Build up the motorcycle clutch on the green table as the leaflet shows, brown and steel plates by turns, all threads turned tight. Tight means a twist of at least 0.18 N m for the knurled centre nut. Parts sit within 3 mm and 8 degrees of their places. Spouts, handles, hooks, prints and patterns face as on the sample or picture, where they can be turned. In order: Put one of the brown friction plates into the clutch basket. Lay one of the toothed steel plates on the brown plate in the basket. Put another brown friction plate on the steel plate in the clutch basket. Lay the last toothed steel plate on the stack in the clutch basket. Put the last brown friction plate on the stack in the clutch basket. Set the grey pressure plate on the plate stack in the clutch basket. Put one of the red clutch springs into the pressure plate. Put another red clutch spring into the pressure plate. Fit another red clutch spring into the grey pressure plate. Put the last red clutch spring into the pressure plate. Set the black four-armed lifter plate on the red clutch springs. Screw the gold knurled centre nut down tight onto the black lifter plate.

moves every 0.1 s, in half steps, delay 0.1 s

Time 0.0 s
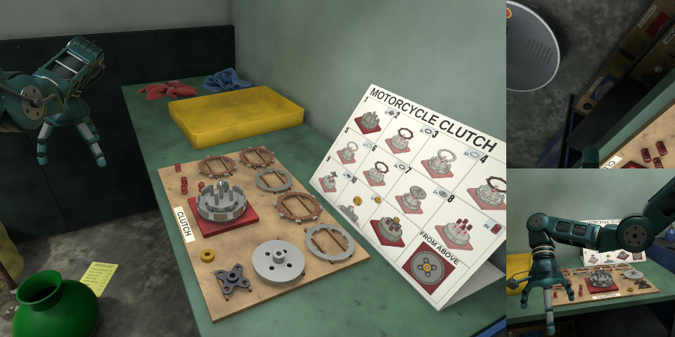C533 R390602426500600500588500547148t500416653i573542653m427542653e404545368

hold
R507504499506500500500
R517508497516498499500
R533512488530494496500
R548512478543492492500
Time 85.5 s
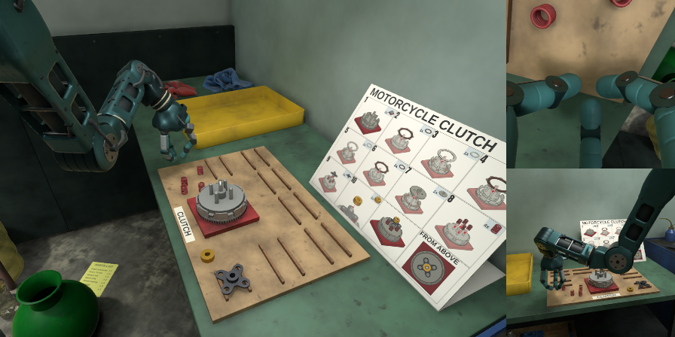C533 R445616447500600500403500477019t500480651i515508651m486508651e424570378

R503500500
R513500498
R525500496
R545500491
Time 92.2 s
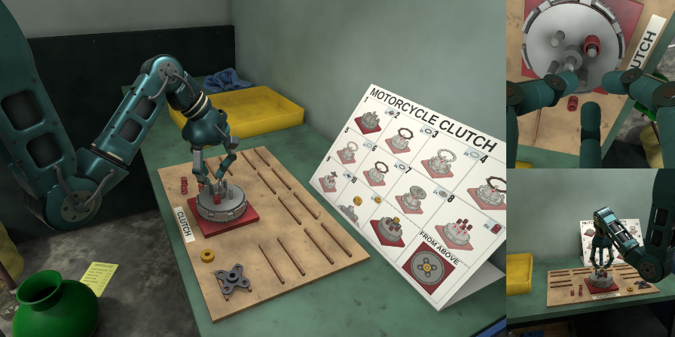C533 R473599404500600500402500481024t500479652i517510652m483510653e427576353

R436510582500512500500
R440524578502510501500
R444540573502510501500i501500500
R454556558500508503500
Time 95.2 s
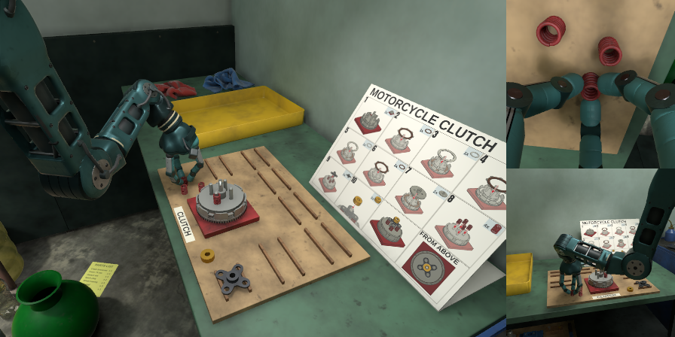C533 R453623429500600500400500493013t500484652i513508652m488507653e425574364

R500480500m507496496
R505458497500498500500
R513432488
R528416477500496500500
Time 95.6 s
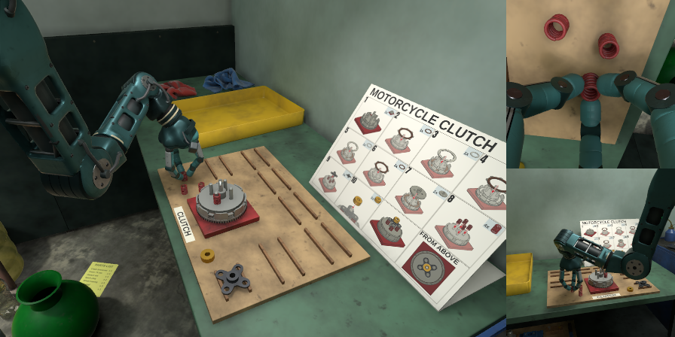C533 R454614428500600500400500492013t500485652i513508652m488507652e426574364

R543412463500492500500
R558424450500492500500
R570444439499492502500
R581466432497492500500
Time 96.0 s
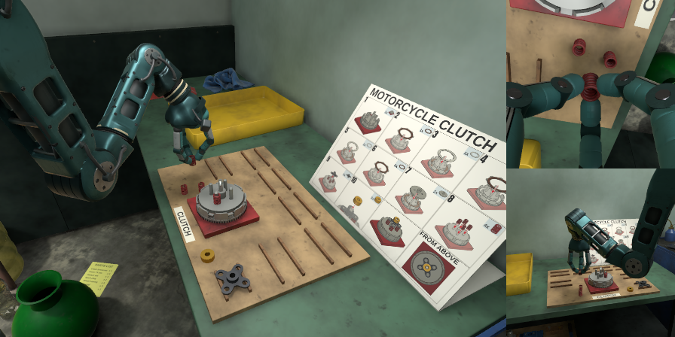C533 R466598418499600500401500487013t500485652i513507652m488507652e429574362

R585484428498492499500
R583498429498494499500
R578506433498494499500
R561516449501494498500
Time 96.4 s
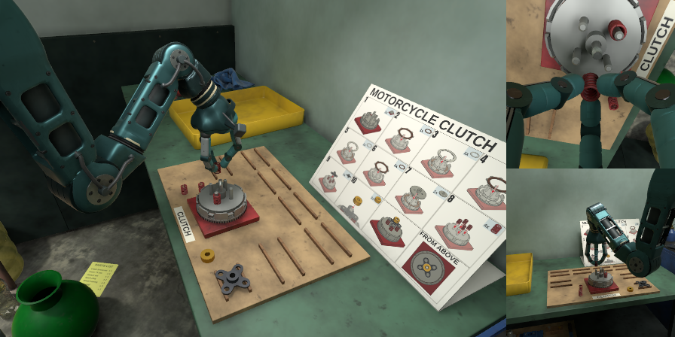C533 R483597404499600500402499481013t500485652i513507652m488507652e432575357

R532526472
R511526491
R501512498498500499500
hold
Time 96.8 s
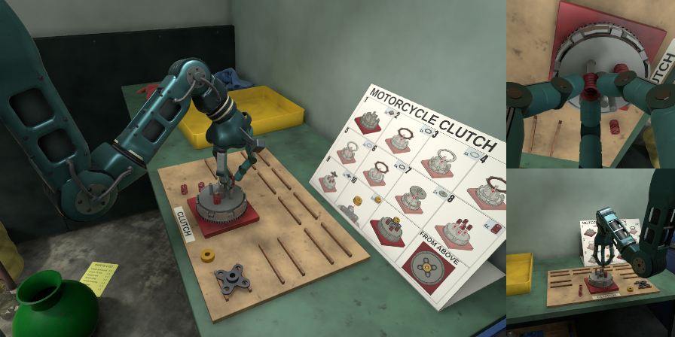C533 R488601400500600500402500480013t500485652i513507652m488507652e431575354

hold
R500508500
R500516500
R500520500
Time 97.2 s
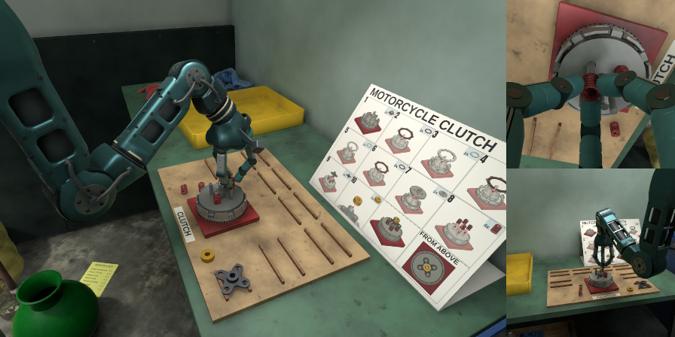C533 R488603400500600500402500480013t500485652i513507652m488507652e430575354

R499520502
R499522502
R500520500
R501518498
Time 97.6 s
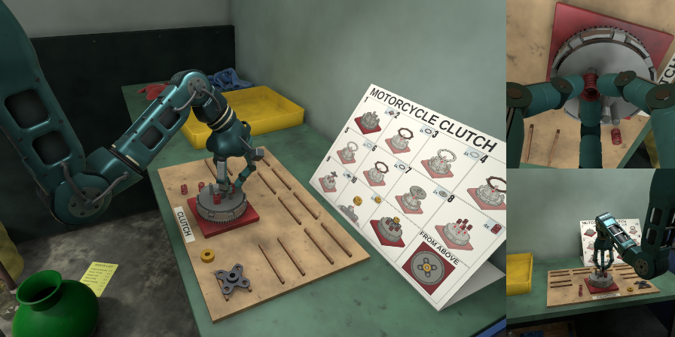C533 R488607400500600500402500480013t500485652i513507652m488507652e429575352

R500514500
R498508499
hold
R500500500
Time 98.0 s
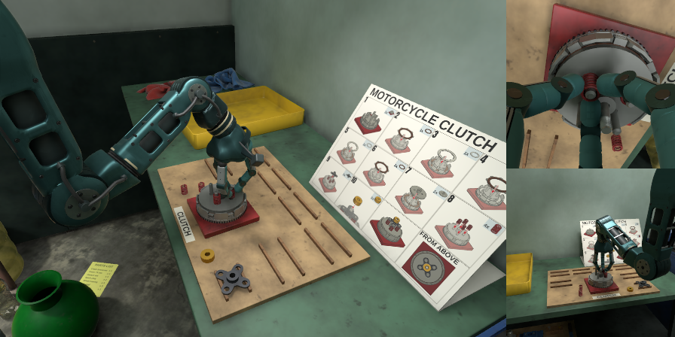C533 R488609400500600500402500480013t500485652i513508652m488507652e428576352

Ri494496497m506495497
Rt500504499i496497498m505496498
Rt500501499i499499499m502499499
R500498500t500499500i501500500m499500500
R500496500t500499500m499501500
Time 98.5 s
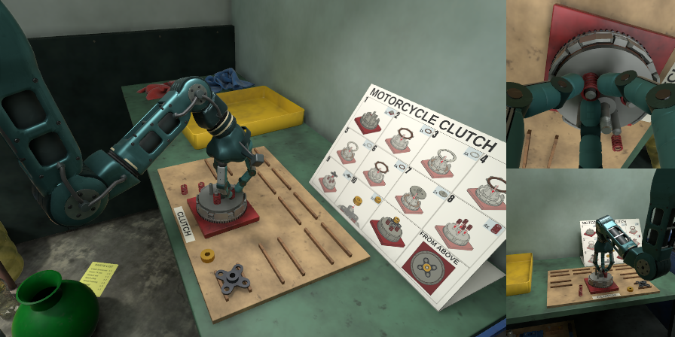C533 R488609400500600500402500480015t500484652i514508652m487507653e428576352

R500496500t500498500i501501500m498501500
R500492500t500497500i502501500m498501500
R500486500i503501500m498501500
R500484500t500499500
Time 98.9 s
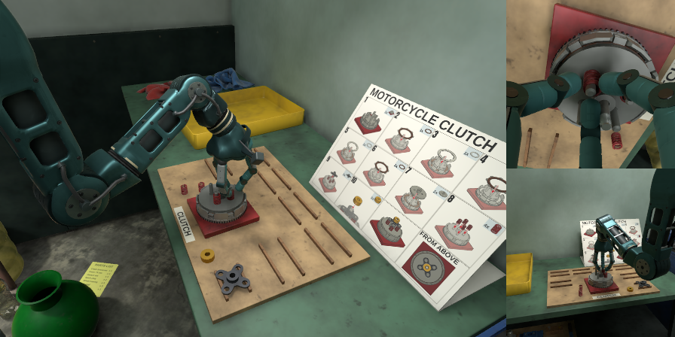C533 R488607400500600500402500480020t500481652i516509652m485509653e429576352

R500488500m498501500
R500494500
Rt500499500
hold
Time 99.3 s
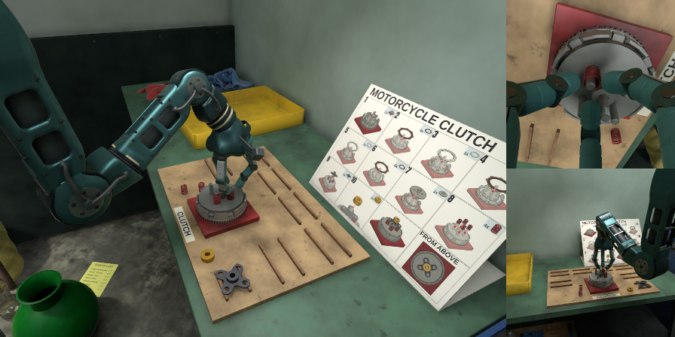C533 R488606400500600500402500480023t500480652i517510653m483510653e429575353

hold
R500494500e500494500
R500482500e500480500
R500468500e500466500
R500462500e498460499
R500468500e498466499
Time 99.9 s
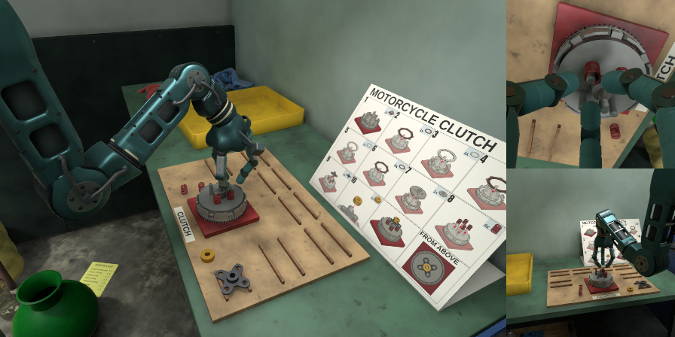C533 R488601400500600500402500480023t500480652i517510653m483510653e429569353

R500484500e498482499
hold
hold
hold
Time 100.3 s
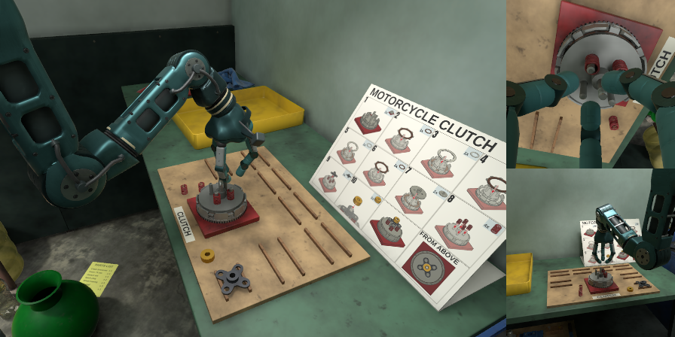C533 R488598400500600500402500480023t500480652i517510653m483510653e429567353

hold
B498500500
B489500500
B475500500
B460500500
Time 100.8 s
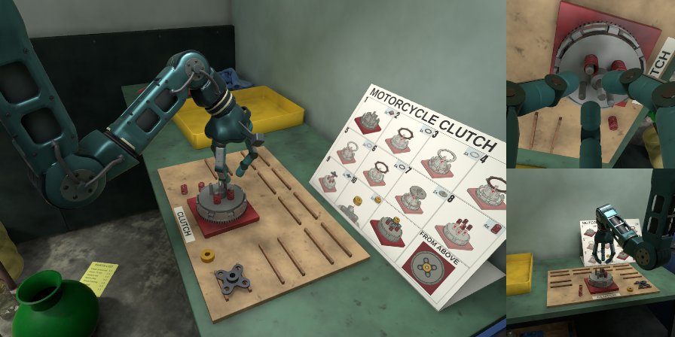C533 R487598398500600499402500480023t500480652i517510653m483510653e427567349

B449500500
B442500500
B439500500
B441500500
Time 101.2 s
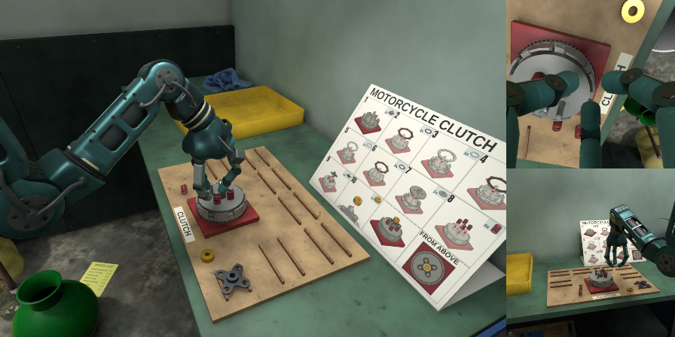C533 R475597378500600500402500480023t500480652i517510653m483510653e415567328

B446500500
B456500500
B468500500
B483500500
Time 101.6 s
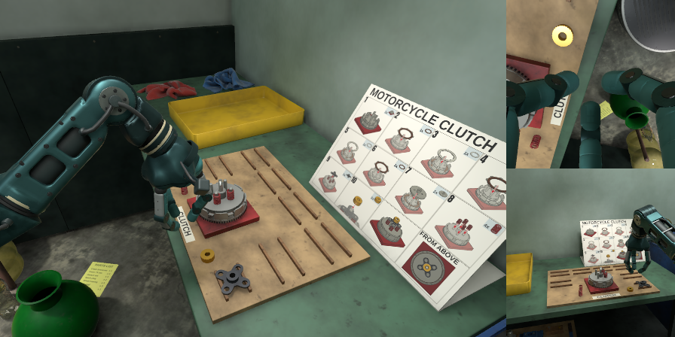C533 R465597359500600500402500480023t500480652i517510653m483510653e406567311

hold
hold
hold
hold
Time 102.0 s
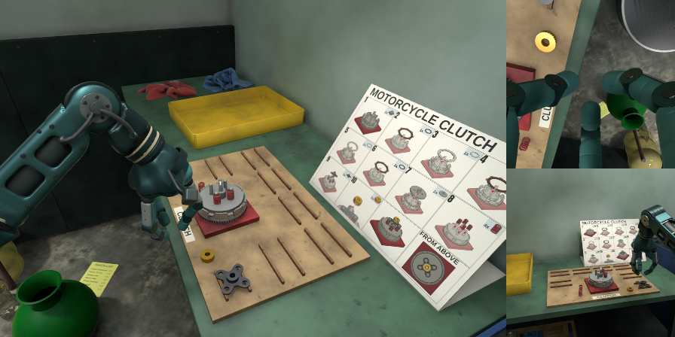C533 R464598357500600500402500480023t500480652i517510653m483510653e405567310

hold
hold
hold
hold
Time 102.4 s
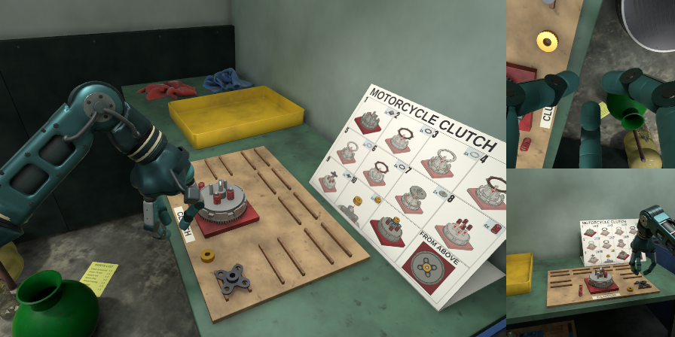C533 R464597357500600500402500480023t500480652i517510653m483510653e405567310

hold
R501502517500498500500i501501500m499501500
R499500534500496500500
R501500559500494500500
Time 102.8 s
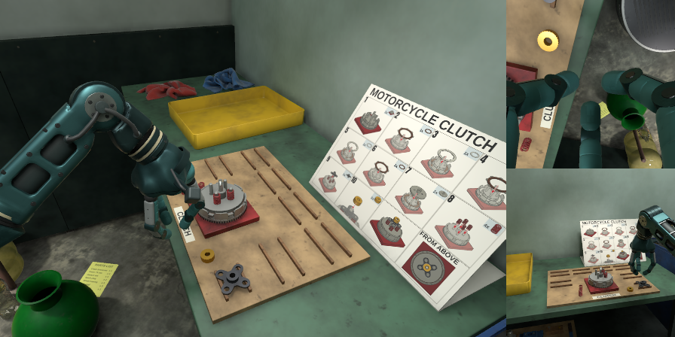C533 R464598359500600500402500479024t500480652i517510653m483510653e407567312

R502502582500492500500
R505504600500490500500
R504506607500488500500
R503506609500488500500
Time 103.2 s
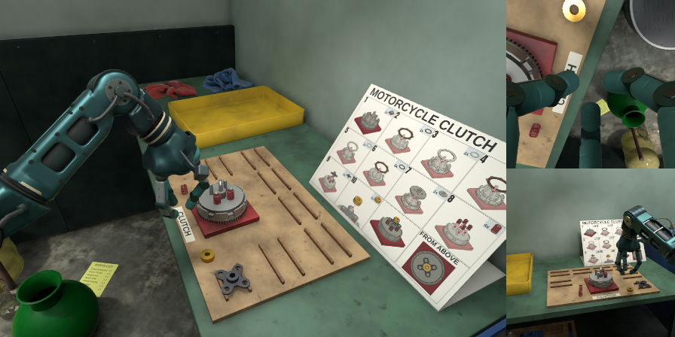C533 R465598377500600499404500473025t500480652i518510653m482510653e413564324

R503506606503488500500
R503510606503488500500
R504518605503488500500
R504530602501488498500
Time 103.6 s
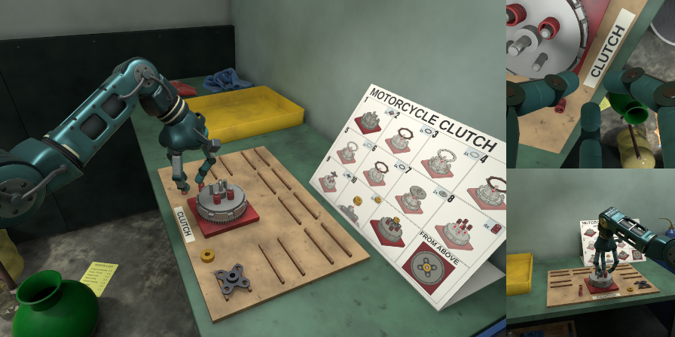C533 R465601400500600499407499464025t500480652i518510653m482510653e419557340

R503542596501488498500
R503552585
R503554569503496500500
R501548541
